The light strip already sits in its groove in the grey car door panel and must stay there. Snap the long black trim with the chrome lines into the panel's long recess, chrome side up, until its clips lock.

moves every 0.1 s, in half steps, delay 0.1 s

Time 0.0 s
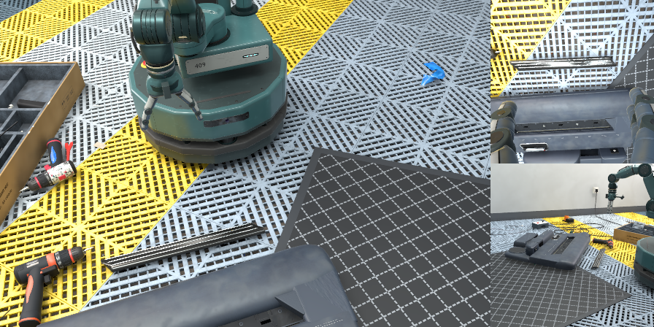C543 R450660462500600500597500526106t500437622i510562623m490562623e452586517

hold
R500504500
R500518500e500518500
R501536502e500536500
R500544503e500544500
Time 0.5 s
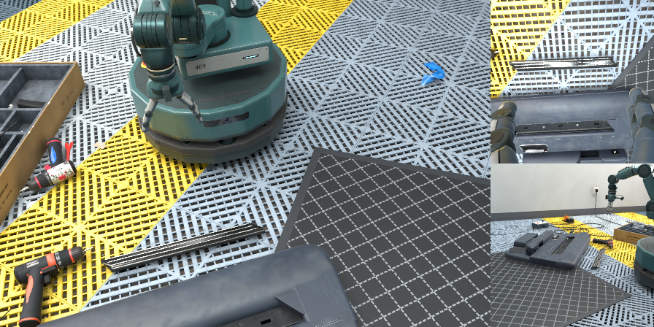C543 R450664462500600500597500526106t500437622i510562623m490562623e452590517

R498544501e500542500
R500538500e500542500
R500524500e501532502
Re501514502
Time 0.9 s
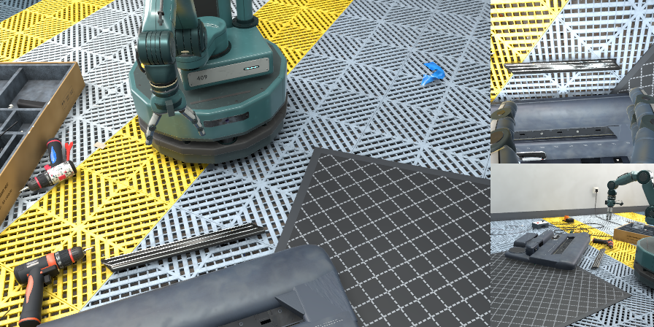C543 R450672462500600500597500526106t500437622i510562623m490562623e452597517

hold
hold
hold
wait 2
R504504499500504500500
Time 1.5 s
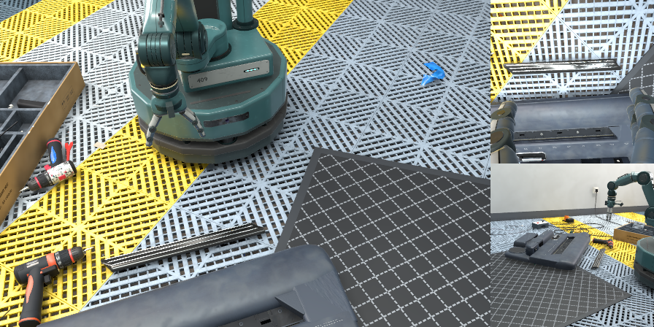C543 R450673462500600500597500526106t500437622i510562623m490562623e453598517

R512510493500512500500
R520520487500520500500
R528530484498530501500e509510478
R537538482497538500500e511514474
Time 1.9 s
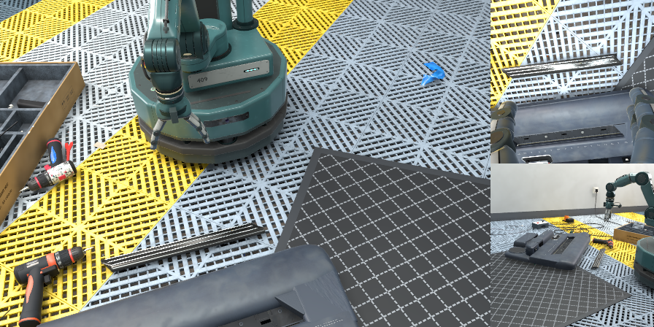C543 R454676460500600500599500515106t500437622i510562623m490562623e454599515

R545546480497544500500e517518469
R554554482499550498500e523522465
R561560484499556498500e529524463
R565564486497560500500e535526463
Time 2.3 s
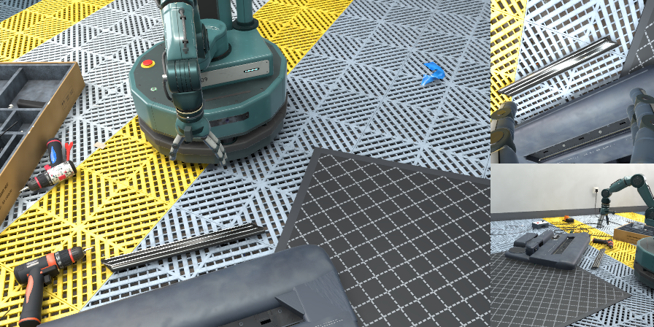C543 R464687456500600500598500480106t500437622i510562623m490562623e458603508

R568568491497562500500e538530464
R570570497499562498500e540532467
R568570503498562497500e543534470
R566568508498562497500e542534476
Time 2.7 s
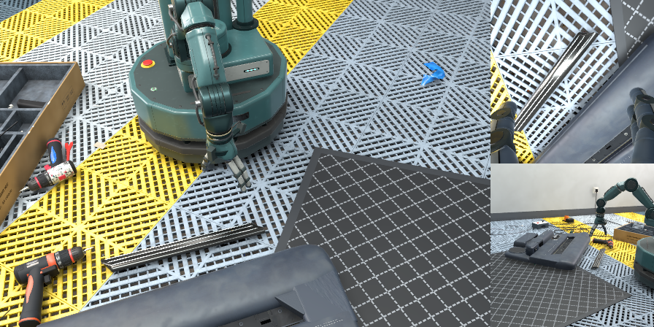C543 R481704455500600499575499434106t500437622i510562623m490562623e468612499

R561566514499558498500e541534478
R556560518499554498500e541532484
R549554518498548497500e536530488
R541546517498540497500e531526491
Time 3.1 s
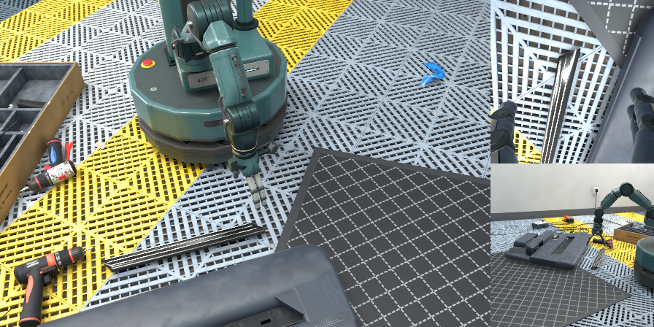C543 R492716458500600498547499411106t500437622i510562623m490562623e475617496

R532536516499532498500e525524493
R522526513499524498500
R512516509499516498500
R506506505
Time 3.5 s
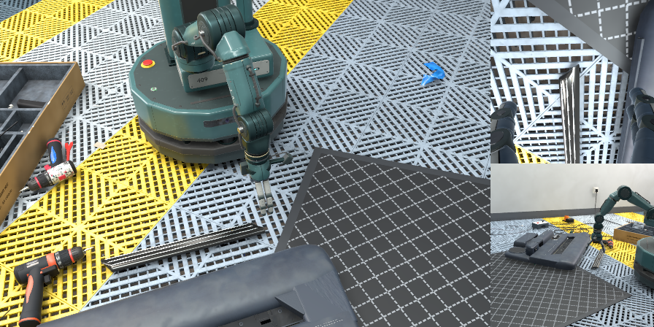C543 R498724461500600497526497403106t500437622i510562623m490562623e481622494

R501500502500502500500
hold
hold
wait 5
R476506495t500505500i500495500m500495500
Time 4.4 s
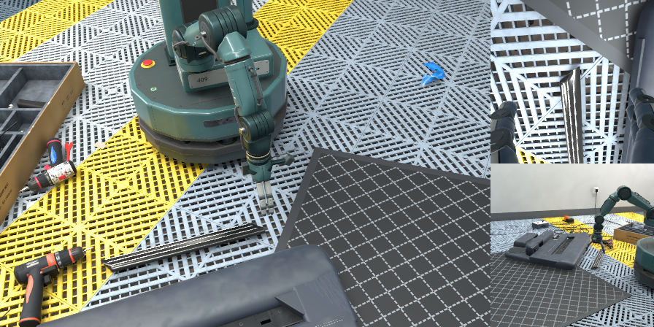C543 R499724461500600497524497403106t500437622i510562623m490562623e482622494

R449514489t500512500i500488500m500488500
R421526482t500511500i500489500m500489500
R402532477t500510499i500490499m500490499
R392536474502498499500t500507499i500490499m500490499
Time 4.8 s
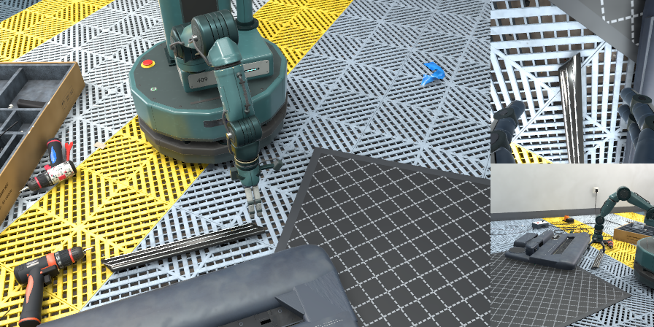C543 R486729458500600498524498403089t500448623i510551624m490551624e472626490

R392536474t500506500i500489500m500489500
R392536474t500505500i500489500m500489500
R393538476t500506500i500495500m500495500
R403540478498498501500t500507500i500496500m500496500
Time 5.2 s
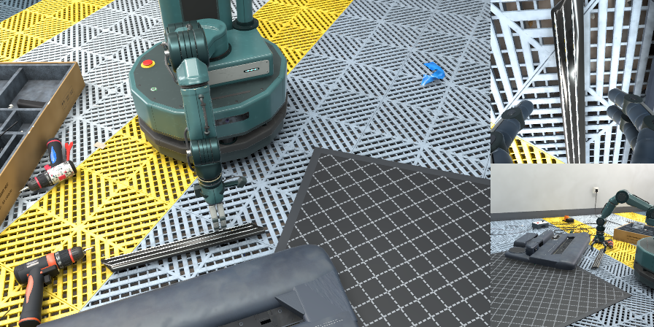C543 R463737452501600499525498403069t500455622i510539623m490539623e456634485

R420538481t500501500i500499500m500499500
R446534486t500506500i500491499m500491499
R470526493t500501500i500498500m500498500
R488512497t500504500
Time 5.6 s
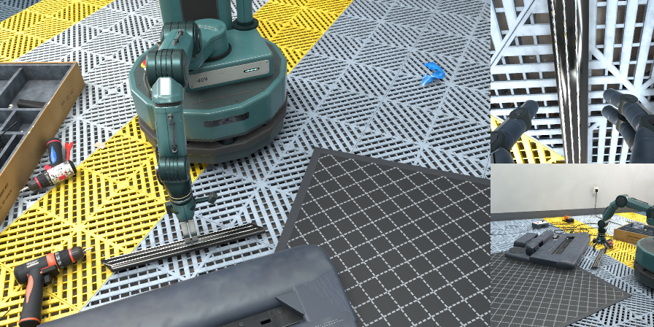C543 R448744449501600498526498403062t500459622i510536623m490536623e448641484

R497502500
hold
Ri500501500m500501500
hold
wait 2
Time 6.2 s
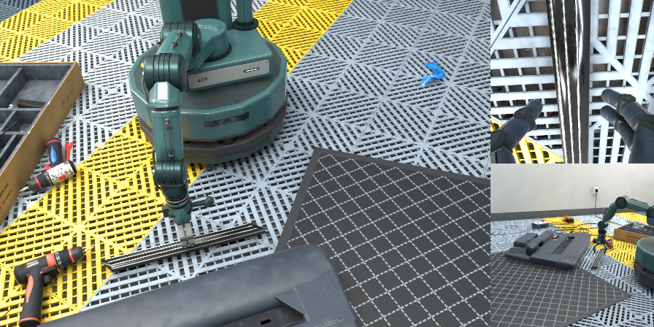C543 R447746448501600498526498403058t500463622i510535623m490535623e447643483

R503500500
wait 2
R500498500
hold
R500502500
R500512500
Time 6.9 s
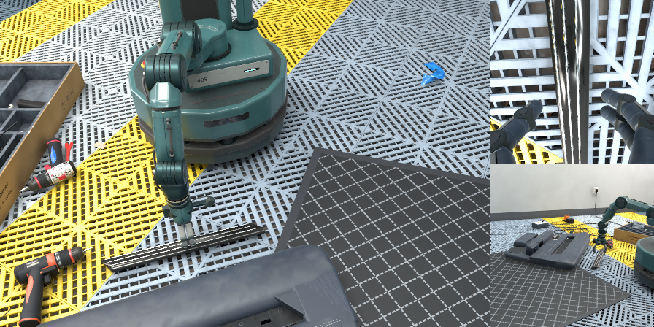C543 R447746448501600498526498403058t500463622i510535623m490535623e448643483

R500524500
R498536501
R497538500
R500532500
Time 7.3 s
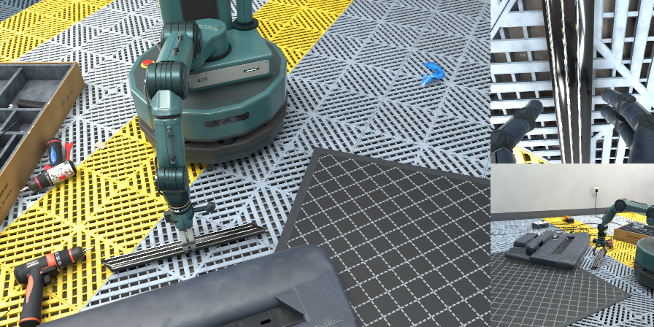C543 R447753448501600498526498403058t500463622i510535623m490535623e448649482

R500524500
R500516500
R500508500
hold
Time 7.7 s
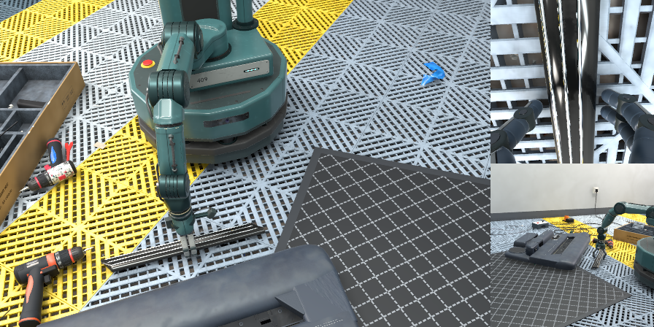C543 R447758448501600498526498403058t500463622i510535623m490535623e448653482

R500500500
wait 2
Rt500505500i500495500m500495500
hold
Rt500505500i500495500m500495500
Rt500505500i500495500m500495500
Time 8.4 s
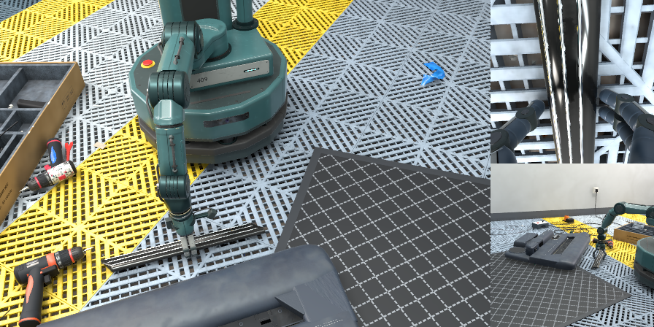C543 R447758448501600498526498403051t500466622i510532623m490532623e448653482

Rt500505500i500495500m500495500
Rt500505500i500495500m500495500
Rt500501500i500499500m500499500
Rt500507498i500495499m500495499
Rt500514496i500490498m500490498
Rt500518495i500486497m500486497
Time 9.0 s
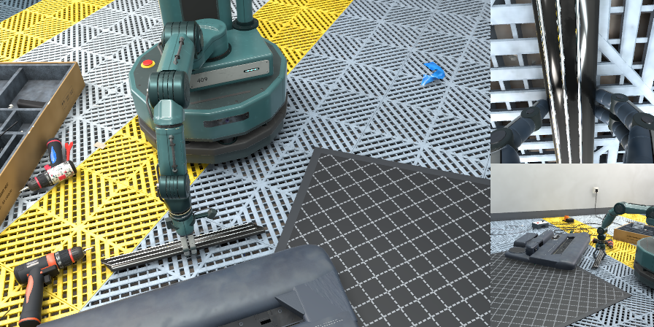C543 R447758448501600498526498403042t500471622i510528623m490528623e448653482

hold
Rt500518496i500485497m500485497
hold
Rt500518495
hold
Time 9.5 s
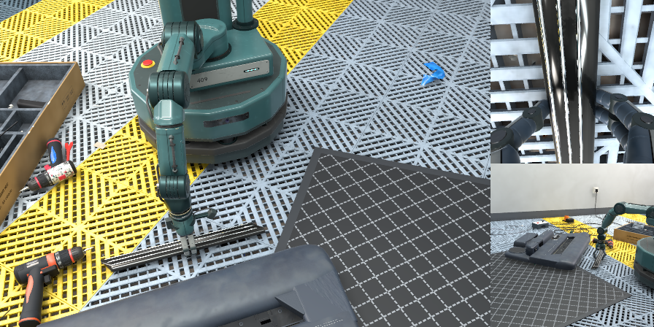C543 R447758448501600498526498403040t500472622i510527623m490527623e448653482

R500494500
R500484503
R496480518
R493484543
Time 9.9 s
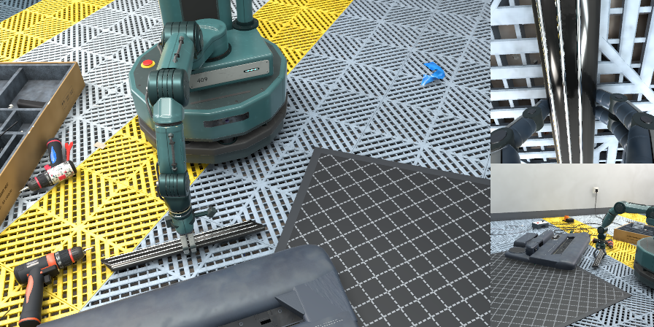C543 R447756449501600498526498403040t500472622i510527623m490527623e448652482

R489490568
R486494584
R484496588
R484498588
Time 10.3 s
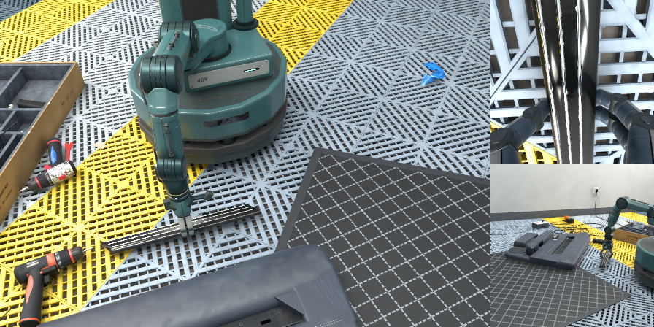C543 R444754466501600498526497403040t500472622i510527623m490527623e444642485

R487504572e476496531
R492514546e483514531
R497516522e492516516
R499512508e496514505
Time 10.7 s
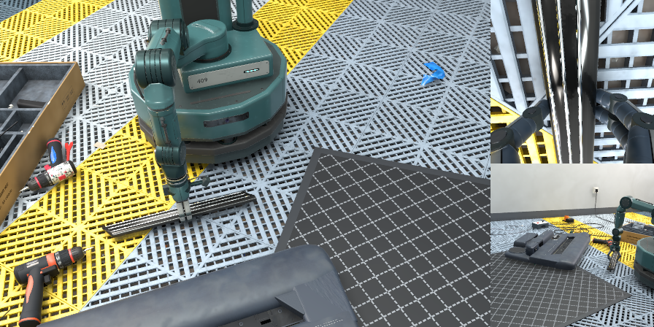C543 R442757477501600498526498403040t500472622i510527623m490527623e441643490

R500506500e496508505
Re500504500
hold
R500498500
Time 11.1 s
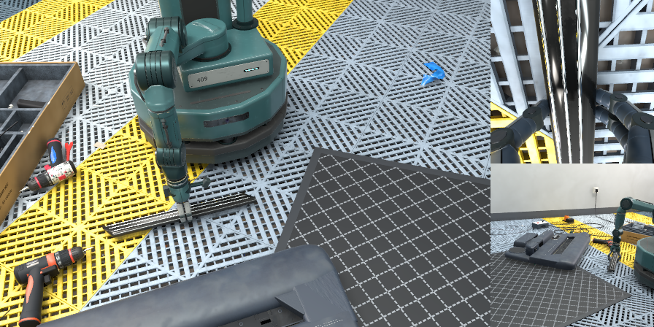C543 R442758477501600498526498403040t500472622i510527623m490527623e441644490

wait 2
Rt500514497i500489498m500489498
Rt500505499i500496499m500496499
Rt500499500i500501500m500501500
Rt500498500i500502500m500502500
Rt500497500i500503500m500503500
Rt500496500i500504500m500504500
R500500500t500494500i500506500m500506500
hold
